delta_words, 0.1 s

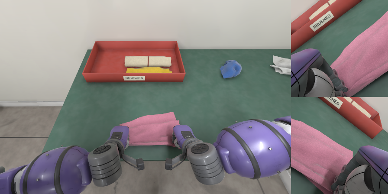R 124 529 156, 0 100 0, -2 0 100, 0, tips 14 44 124, 22 50 125, 6 53 126, -13 47 122. L -80 529 153, 0 100 0, 2 0 -100, 0, tips 14 -40 124, 22 -49 125, 5 -51 124, -13 -47 122. Base. Head 0 54. Camera 549, 0 81 59, 100 0 0

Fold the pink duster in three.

R right 1 up 1t507537478i497479489m499487493r500501500 L up 1t507462479i496523488m500510495r500500500 B500500500 E499500
